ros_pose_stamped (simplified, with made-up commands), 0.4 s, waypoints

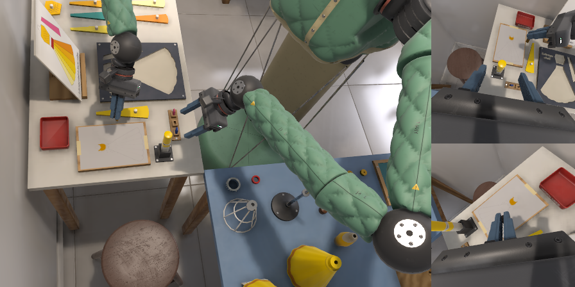R 703 -152 126, 48 45 -75, 59 -80 -11, 5. L 575 23 224, 57 -31 -76, -48 -88 0, 68. Camera 986 332 1171, -41 -20 -89, -76 61 22
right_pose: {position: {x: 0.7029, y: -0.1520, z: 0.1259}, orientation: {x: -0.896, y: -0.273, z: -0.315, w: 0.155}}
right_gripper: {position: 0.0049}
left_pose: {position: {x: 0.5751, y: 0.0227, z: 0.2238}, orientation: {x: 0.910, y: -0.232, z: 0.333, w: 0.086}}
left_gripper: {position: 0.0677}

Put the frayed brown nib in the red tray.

right_pose: {position: {x: 0.7450, y: -0.1709, z: 0.1194}, orientation: {x: -0.940, y: -0.139, z: -0.293, w: 0.102}}
right_gripper: {position: 0.0002}
left_pose: {position: {x: 0.5752, y: 0.0232, z: 0.2256}, orientation: {x: 0.910, y: -0.232, z: 0.332, w: 0.086}}
left_gripper: {position: 0.0707}
